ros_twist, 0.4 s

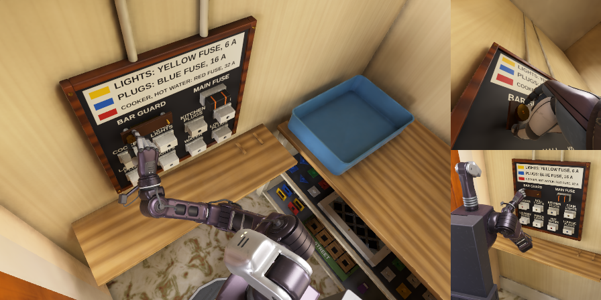R 575 -101 1195, 97 -26 0, -12 -43 89, 27, tips 13 12 104, 13 67 105, 5 36 62, -8 34 55, -18 33 50. Base. Camera 95 136 1906, 31 -46 -83, -76 -65 8

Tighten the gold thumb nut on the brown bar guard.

twist: {linear: {x: 0.000, y: 0.001, z: 0.000}, angular: {x: -0.69, y: 0.18, z: 0.01}}
gripper: {position: 0.027}
thumb: {thumb_x: 0.000, thumb_y: 0.000, thumb_z: 0.000}
index: {index_x: 0.000, index_y: 0.000, index_z: 0.000}
middle: {middle_x: 0.000, middle_y: 0.000, middle_z: 0.000}
ring: {ring_x: 0.000, ring_y: 0.000, ring_z: 0.000}
little: {little_x: 0.000, little_y: 0.000, little_z: 0.000}
cmd_vel: {linear: {x: 0.000, y: 0.000}, angular: {z: 0.000}}
